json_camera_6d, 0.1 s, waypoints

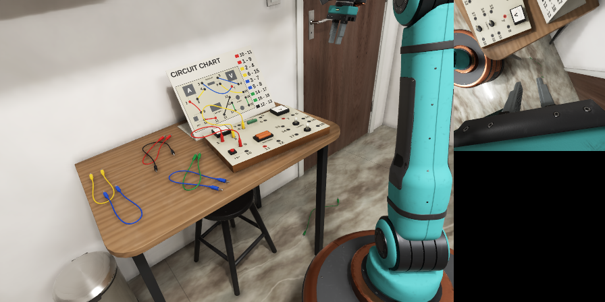R 427 -437 1100, -10 89 45, -34 -45 82, 30. Base. Camera 1298, -15 -84 -52
{"arm": {"position": [0.427, -0.437, 1.100], "rotation": [-0.935, 0.073, -0.347, -0.342, -0.452, 0.824], "gripper": 0.030}, "base": [0.000, 0.000, 0.000]}

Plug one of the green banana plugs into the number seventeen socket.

{"arm": {"position": [0.427, -0.437, 1.100], "rotation": [-0.935, 0.073, -0.348, -0.342, -0.452, 0.824], "gripper": 0.030}, "base": [0.056, -0.072, 0.001]}
